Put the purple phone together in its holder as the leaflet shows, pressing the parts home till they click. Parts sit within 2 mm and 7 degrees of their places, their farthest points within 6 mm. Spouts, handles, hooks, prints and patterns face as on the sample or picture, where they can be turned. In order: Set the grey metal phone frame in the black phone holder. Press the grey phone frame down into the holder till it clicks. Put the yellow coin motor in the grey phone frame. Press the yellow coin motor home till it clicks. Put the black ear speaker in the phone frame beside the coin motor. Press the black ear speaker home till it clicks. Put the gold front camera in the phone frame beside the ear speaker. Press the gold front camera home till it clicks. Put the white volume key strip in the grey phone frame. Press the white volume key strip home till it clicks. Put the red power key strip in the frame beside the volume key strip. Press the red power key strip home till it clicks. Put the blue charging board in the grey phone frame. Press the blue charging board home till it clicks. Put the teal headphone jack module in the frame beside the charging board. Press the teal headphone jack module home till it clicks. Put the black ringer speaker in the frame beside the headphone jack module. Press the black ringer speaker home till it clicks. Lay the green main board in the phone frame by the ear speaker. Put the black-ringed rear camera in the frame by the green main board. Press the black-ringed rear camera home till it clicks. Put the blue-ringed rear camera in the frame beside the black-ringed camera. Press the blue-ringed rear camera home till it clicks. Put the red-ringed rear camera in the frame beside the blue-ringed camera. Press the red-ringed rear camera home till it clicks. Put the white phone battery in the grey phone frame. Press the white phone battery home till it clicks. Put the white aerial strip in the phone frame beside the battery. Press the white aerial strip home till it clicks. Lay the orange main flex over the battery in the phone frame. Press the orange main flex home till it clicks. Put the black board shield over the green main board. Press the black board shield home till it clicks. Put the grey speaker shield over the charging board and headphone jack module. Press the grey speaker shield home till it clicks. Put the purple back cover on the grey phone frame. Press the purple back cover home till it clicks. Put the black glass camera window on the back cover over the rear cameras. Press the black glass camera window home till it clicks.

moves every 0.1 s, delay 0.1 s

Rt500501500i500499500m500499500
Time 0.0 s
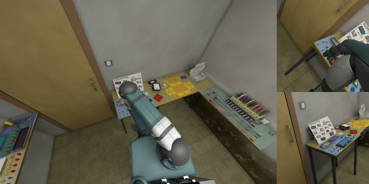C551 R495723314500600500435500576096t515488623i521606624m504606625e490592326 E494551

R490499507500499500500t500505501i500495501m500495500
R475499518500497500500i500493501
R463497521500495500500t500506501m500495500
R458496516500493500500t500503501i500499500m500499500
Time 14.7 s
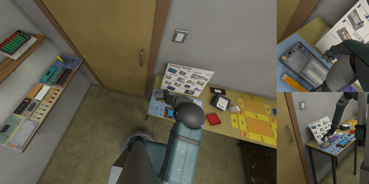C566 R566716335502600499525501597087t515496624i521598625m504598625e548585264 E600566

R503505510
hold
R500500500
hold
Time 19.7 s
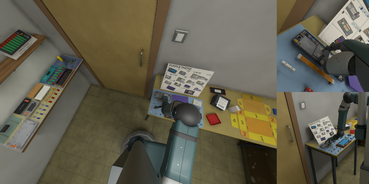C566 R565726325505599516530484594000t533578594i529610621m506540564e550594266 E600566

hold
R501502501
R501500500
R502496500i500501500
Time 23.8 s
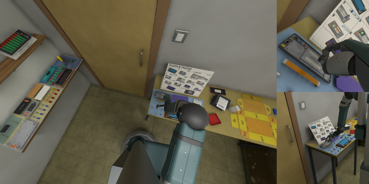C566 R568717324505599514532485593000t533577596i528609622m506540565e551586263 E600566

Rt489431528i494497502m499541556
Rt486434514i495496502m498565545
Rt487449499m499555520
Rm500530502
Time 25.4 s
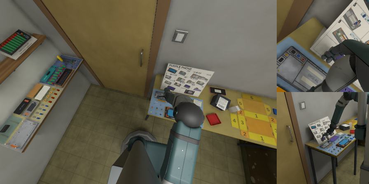C566 R567715338500600500530500596083t515499625i521597626m504598626e549588264 E600566

Rt500498500
R500500500
R500502502500498499500
R500503505499496498500
R500502504500497498500
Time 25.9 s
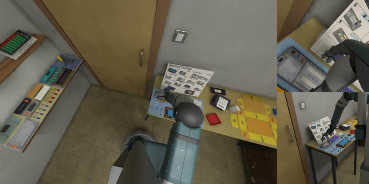C566 R567715339501600500528500596087t515496624i521598625m504598625e549588265 E600566

hold
R500500500500500500500
hold
hold
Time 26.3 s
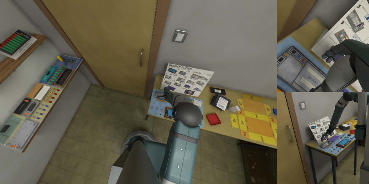C566 R567716340502600499526500597087t515496624i521598625m504598625e549589265 E600566

R498503500
R496507499
R496510499
R497511500500500500500
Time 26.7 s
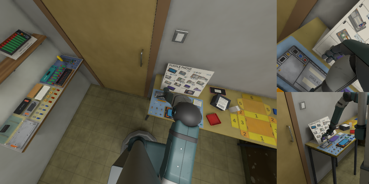C566 R567718340502600499526500597087t515496624i521598625m504598625e548591265 E600566

R498509500
R499506500
hold
hold
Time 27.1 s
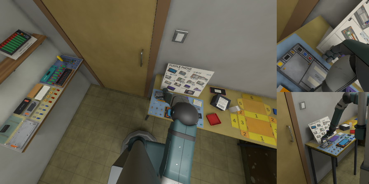C566 R566721340502600499526500597087t515495624i521598625m504598625e548594266 E600566

hold
Rt500505500i500495500m500495500
hold
Ri500495500m500495500
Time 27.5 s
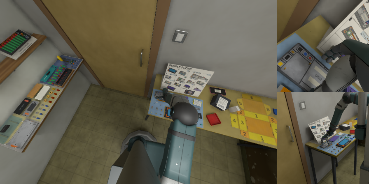C566 R566722340502600499526501597082t515498625i521595625m504596625e548594266 E600566

Ri500495500m500495500
Rt500499500i500495500m500495500
Ri500495500m500495500
Ri500495500m500495500
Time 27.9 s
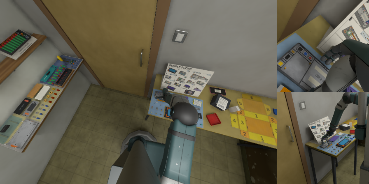C566 R566722340502600499526500597075t515499624i521589625m504589625e548594266 E600566

Ri500495500m500495500
Ri500495500m500495500
Ri500495500m500495500
Ri500501500m500495500
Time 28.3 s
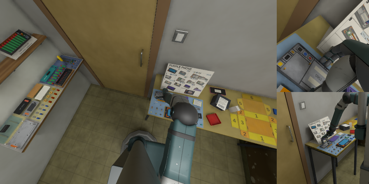C566 R566722340502600499526500597070t515498624i521583625m504584625e548594266 E600566

Ri501500500m500499500
Rt500508501i500496500m500499500
Rt500509501
R499499499
R499497499i500496500m500498500
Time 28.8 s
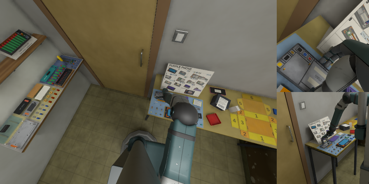C566 R566721340502600499526500597066t515500625i521581626m504582625e548594266 E600566

R499492496t500505500m500498499
R498487490t500505500i500496500m500497500
R495484482t500506500i500495500m500496500
R493485474t500501499i500495500m500496500
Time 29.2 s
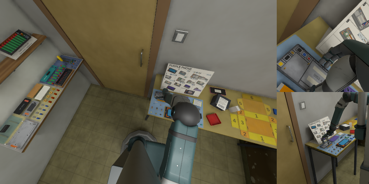C566 R565718337502600499526500597056t515507625i521577626m504579625e548590265 E600566

R495492481t500502499i500495500m500495500
R498498493t500503499i500495500m500495500
Rt500506500i500494500m500495500
R500500500500500500500t500506500i500494500m500495500
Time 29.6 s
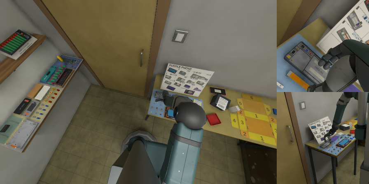C566 R563714330502600500526500597046t515511624i521571626m504573625e547583263 E600566

Rt500506500i500494500m500495500
Rt500505500i500494500m500495500
Rt500505500i500494500m500495500
Rt500505500i500494500m500495500
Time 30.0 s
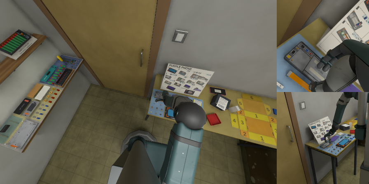C566 R563714330502600500526500597032t515518624i521563626m504567625e547583263 E600566

Rt500505500i500494500m500495500
Rt500505500i500494500m500495500
Rt500505500i500494500m500495500
Rt500505500i500494499m500495500
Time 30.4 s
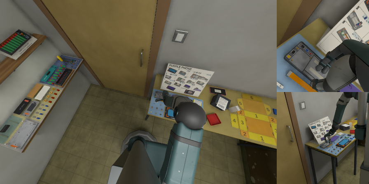C566 R563714330502600500526500597020t515523624i521556626m504561625e547583263 E600566

Rt500505500i500496499m500495500
Rt500506500m500495500
Rt500506500m500495500
Rt499506500m500496500
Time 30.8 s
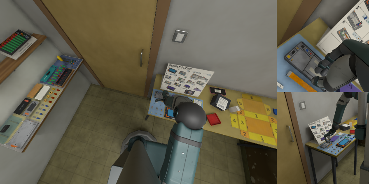C566 R563714330502600500526500597008t516529624i521550625m504555625e547583263 E600566

Rt499506500m500497500
R504500501t500496500i500512501m500513500
R514502503500500499500t500482500i500525501m500523500
R520502504499500498500t500470500i500530501m500535500
